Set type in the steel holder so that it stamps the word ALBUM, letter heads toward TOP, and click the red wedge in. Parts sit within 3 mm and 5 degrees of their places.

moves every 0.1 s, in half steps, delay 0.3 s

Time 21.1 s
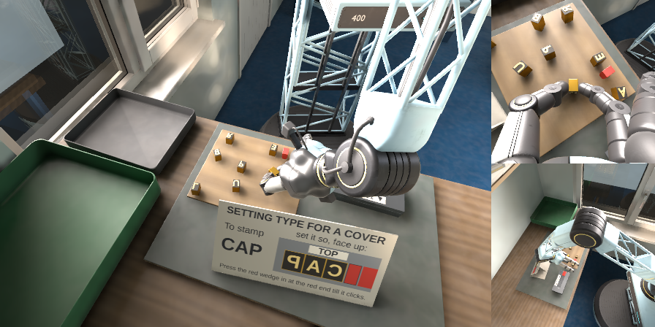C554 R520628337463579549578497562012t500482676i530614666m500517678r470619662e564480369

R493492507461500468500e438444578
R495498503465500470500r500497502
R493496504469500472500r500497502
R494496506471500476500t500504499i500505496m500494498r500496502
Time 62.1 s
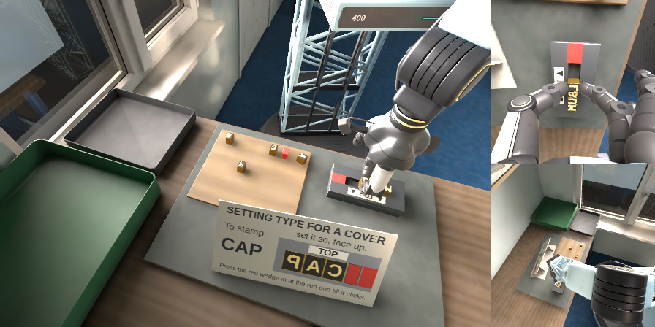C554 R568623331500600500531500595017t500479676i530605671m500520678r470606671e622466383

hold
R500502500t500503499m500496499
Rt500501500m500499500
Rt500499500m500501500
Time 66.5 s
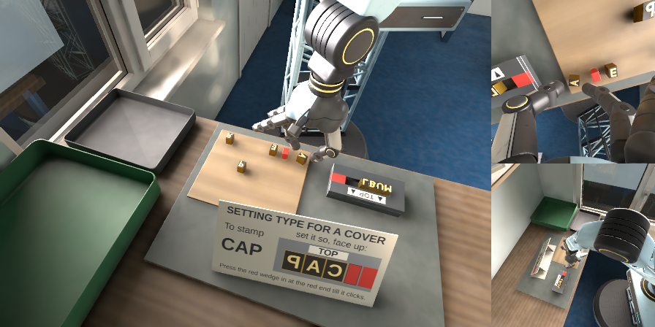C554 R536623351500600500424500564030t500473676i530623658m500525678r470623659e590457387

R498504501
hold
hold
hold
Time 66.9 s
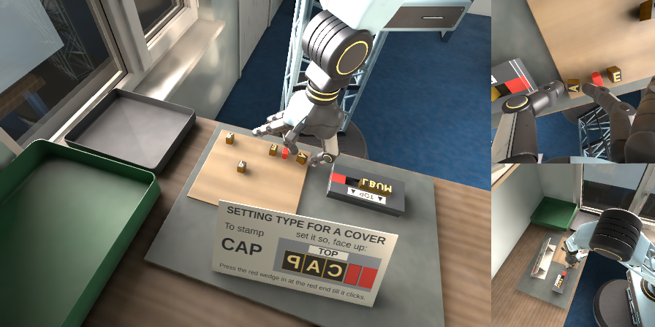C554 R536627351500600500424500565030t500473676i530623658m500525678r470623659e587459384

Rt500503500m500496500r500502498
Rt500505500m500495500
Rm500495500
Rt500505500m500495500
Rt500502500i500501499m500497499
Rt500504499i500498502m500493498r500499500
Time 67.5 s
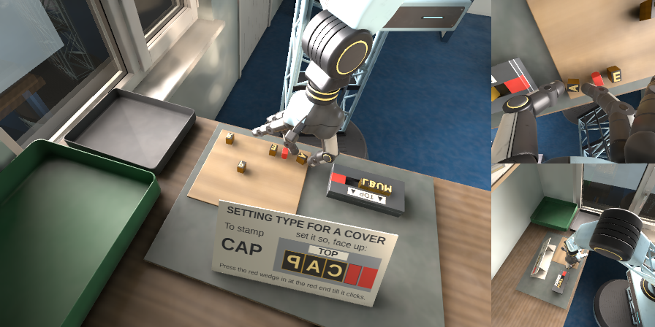C554 R536627351500600500424500565025t500474676i530623658m500523678r470622659e587459384

Ri500495504r500497503
Rt500504499i500494505r500495504
R500488500i500494504r500497502
R500464500i500498502r500497502
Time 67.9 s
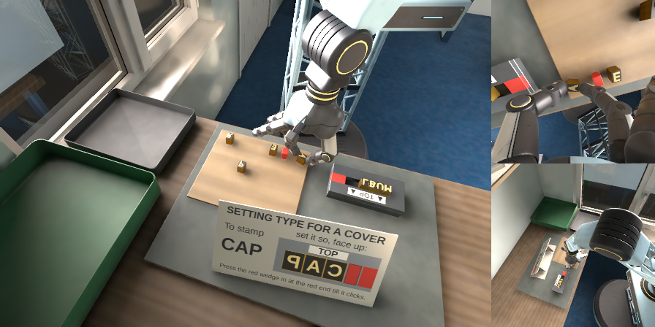C554 R536627351500600500424500565019t500478676i530623659m500520678r470621660e587459384

R506442499494508501500m500494498r500496503
R511430495486520504500i500502499r500494504
R521438489478534507500
R533456482469544507500
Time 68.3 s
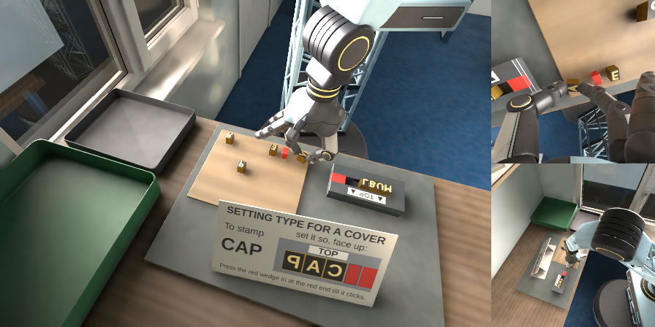C554 R536624351500600500424500564017t500478676i530612667m500519678r470615665e589457386

R549474472468558501500r500497502
R565486460470572490500r500497502
R567496456482570486500
R553504465496552486500
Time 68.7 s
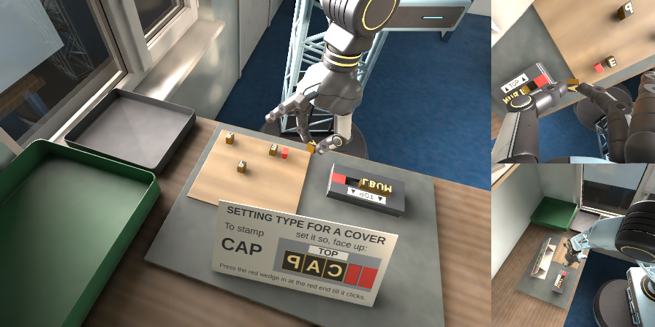C554 R541611348494599485440509579017t500478676i530614666m500519678r470610669e593447401

R537506472506538487500
R527506476509532488500
R527508476510532486500
R531514474518534487500
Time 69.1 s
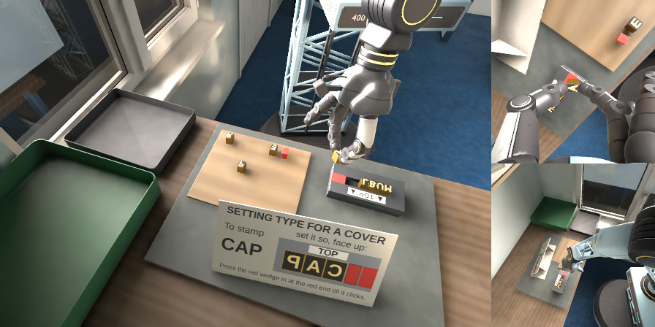C554 R553610340492597475483523596017t500478676i530614666m500519678r470607670e601446403

R531520474525538487500
R525524480525534491500
R513522487518528496500
R504514495510518496500
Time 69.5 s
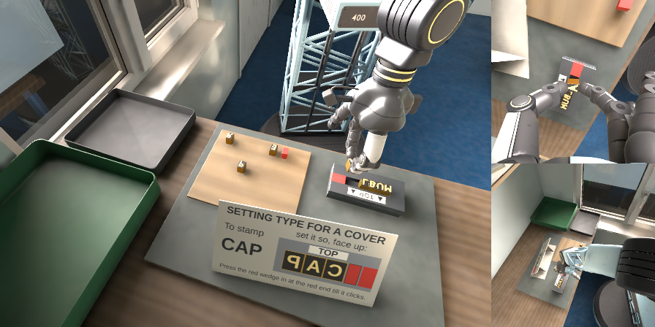C554 R559612335497599486510515598017t500478676i530614666m500519678r470607670e615454395

hold
hold
hold
R500508500
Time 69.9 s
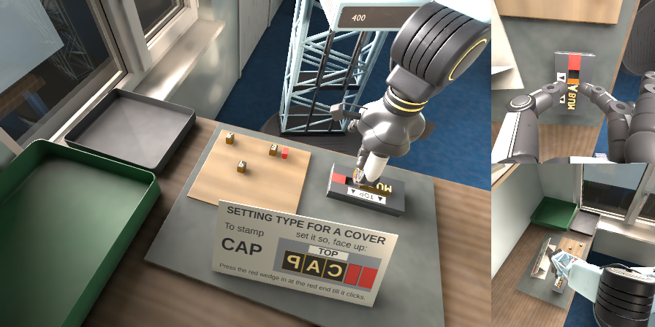C554 R563616332500600500530500595017t500478676i530614666m500519678r470607670e625465386

R500518500
R500520500
R500518500
R503516501
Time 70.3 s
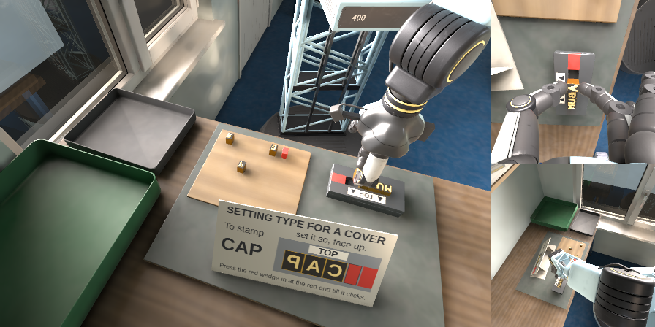C554 R563617333500600500531500595017t500478676i530614666m500519678r470607670e625465385

R504516500
R506512499
R505506497
R503504498
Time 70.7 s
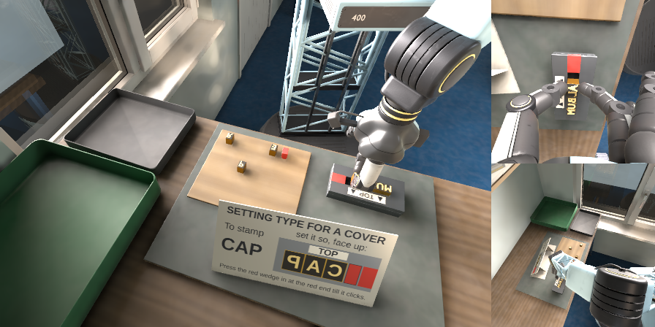C554 R563621333500600500531500595017t500478676i530614666m500519678r470607670e624467383

R500504500
hold
hold
Rt500503499i500499500m500496499
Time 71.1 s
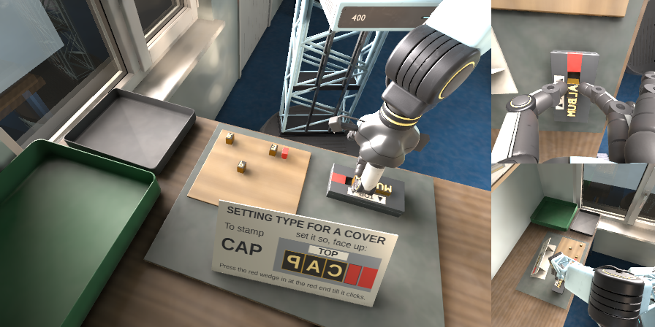C554 R564623332500600500531500595017t500478676i530614666m500519678r470607670e625468382

Rt500501500i500499500m500499500
Rt500499500i500501500m500501500
hold
Rt500499500i500500501m500501500
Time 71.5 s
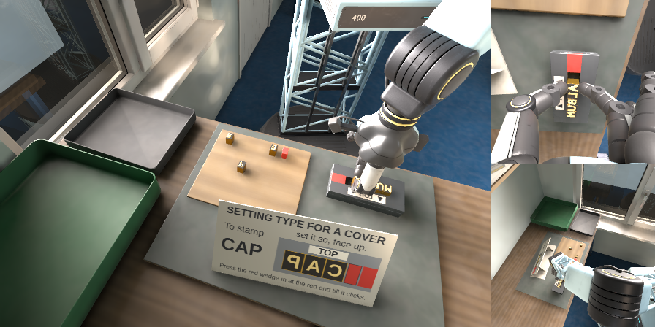C554 R564623332500600500531500595018t500478676i530613667m500519678r470607670e625468381

Rt500498500i500500501m500501500
Rt500496500m500503500
Rt500494500m500505500
Rt500494500
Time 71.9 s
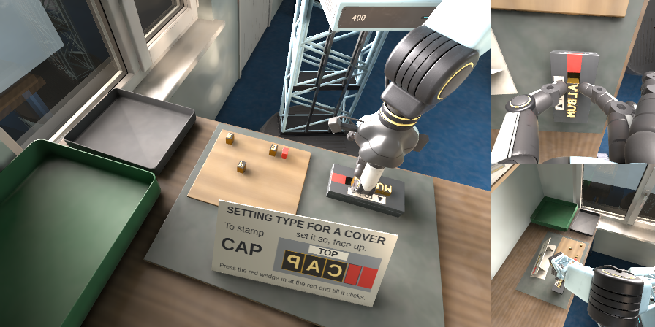C554 R564623332500600500531500595020t500477676i530614666m500520678r470607670e625468382

Rm500502500
R500498500t500498500m500501500
R500480500t500501500
R499460503498500501500t500502500i500504497r500504497
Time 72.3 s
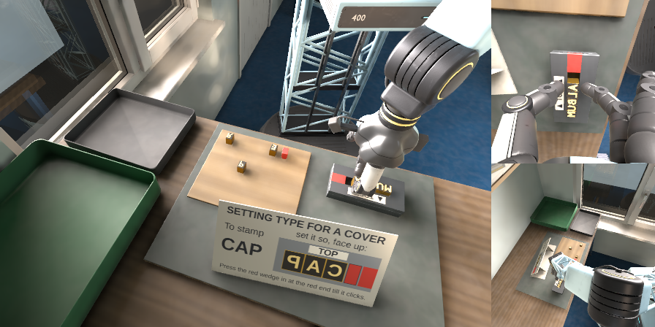C554 R564623332500600500531500595029t500472676i530612667m500524678r470607670e625468381

R491452508488498503500i500506496r500511493
R479458515475496506500r500514490
R467470523469496507500i500505496r500512491
R461480529469496510500i500505496r500508493
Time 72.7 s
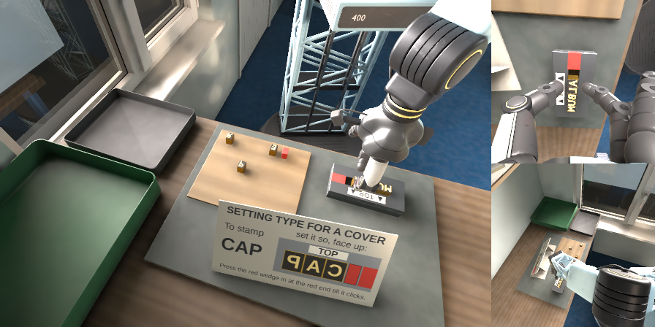C554 R564618332500600498530502595029t500472676i530614666m500525678r470608669e625466384

R461488529476498510500i500505496
R461492529484498508500i500505495r500503497
R464496525490498506500i500505496
R463496523490498506500i500504496
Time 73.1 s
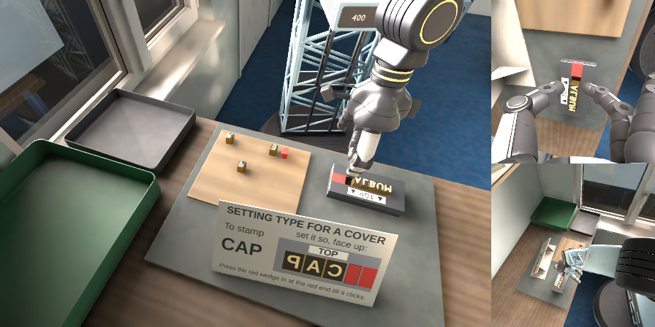C554 R557612337494597477527524593029t500473676i530619662m500525678r470622659e613452396

R447498533497496507500i500503497
R420506552507494507500i500505496
R418512546514494503500i500503497
R437516535520496497500e513532452
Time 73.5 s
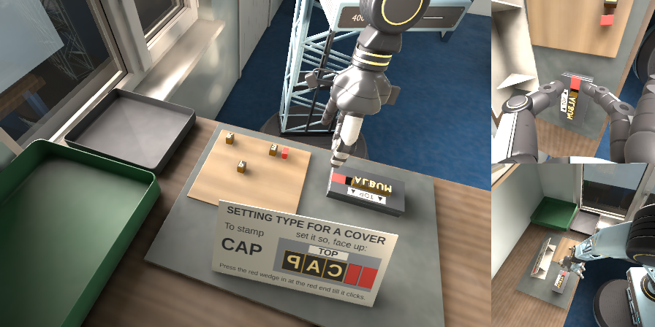C554 R549611342490595469524533592029t500473676i530621660m500525678r470624657e598445403

R454514524524496492500i500504496
R463518520527496490500
R462520519529498489500i500505496
R469524515524498490500
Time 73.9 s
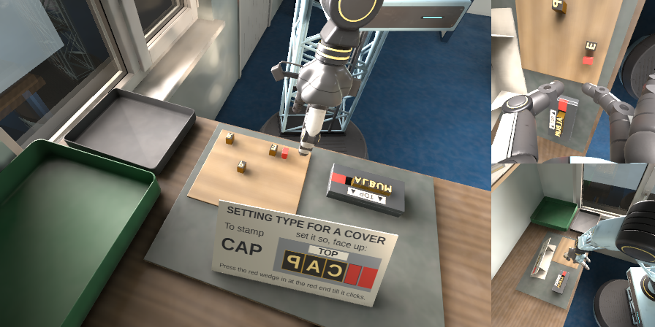C554 R534614351491597479520523595029t500473676i530620661m500525678r470624657e594448399

R480524510518496491500i500504496
R487518506511498495500i500501499
R494508501
hold
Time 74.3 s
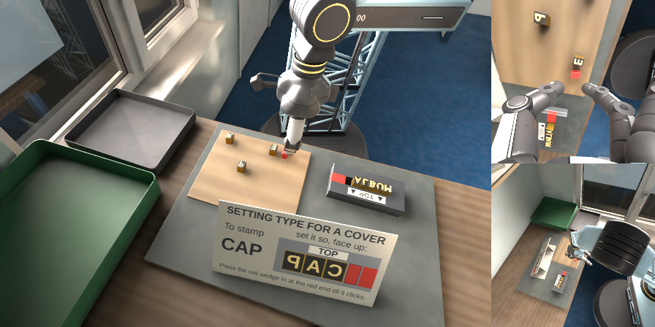C554 R527618355499600496518504598029t500473676i530624658m500525678r470624657e597458386

hold
R498514501500502500500
R498526501500506500500
R498530501
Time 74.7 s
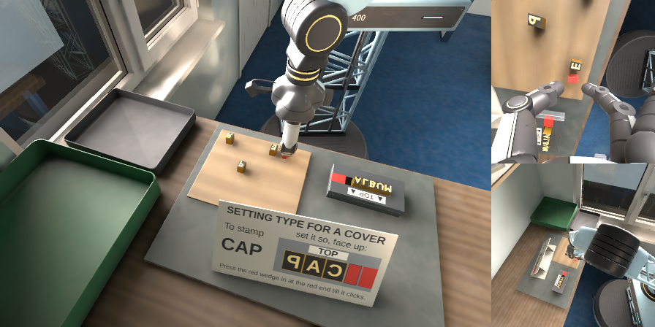C554 R526620355500600500518500598029t500473676i530625657m500525678r470624657e597462381

R500526500
R502520499
R499514498
hold
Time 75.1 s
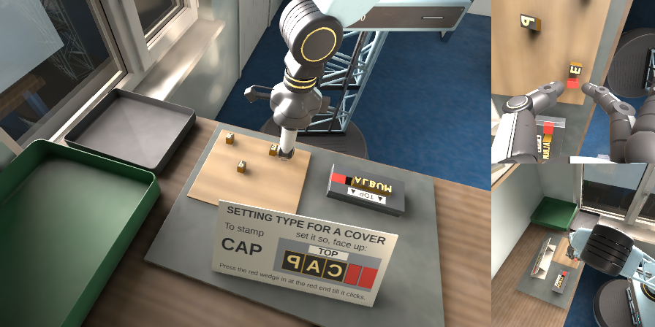C554 R526625356500600500520500598029t500473676i530624657m500525678r470624657e595465379

hold
hold
Rt500504500m500496500
Rt500505500m500495500
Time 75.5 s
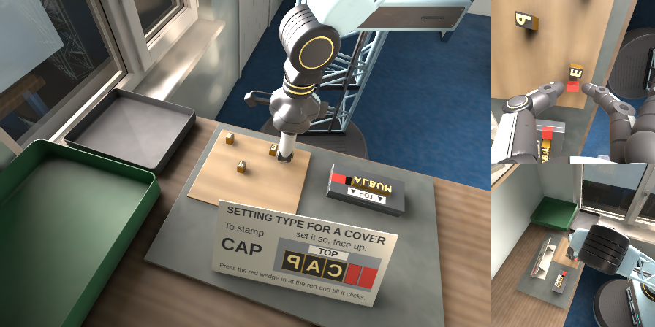C554 R526627355500600500520500598029t500473676i530624657m500525678r470624657e594466377

Rt500505500m500495500
Rt500502500m500499500
Rt500503499i500498502m500495498r500498502
Rt500501500i500500499m500498500r500501500
Rm500498500
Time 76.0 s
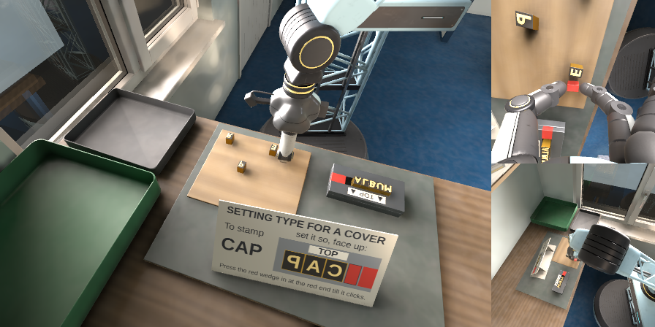C554 R526627355500600500520500598020t500477676i530624657m500520678r470624657e594466377

Rt500504499i500498502m500495499r500496504
R500488500i500497503r500493506
R501464502t500505499i500496503m500494498r500493506
R504442500497500502500i500495504r500495504
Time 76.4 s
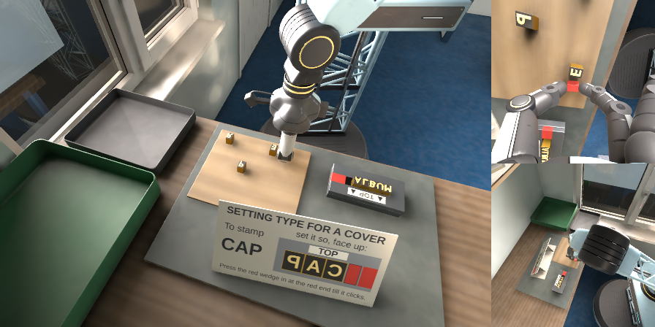C554 R526627355500600500520500598018t500478676i530621660m500519678r470624657e594466377

R510430496489502505500i500496503
R520436490480502510500i500495504m500494498r500498501
R531452485472504512500i500496503
R539470483472504512500r500498502
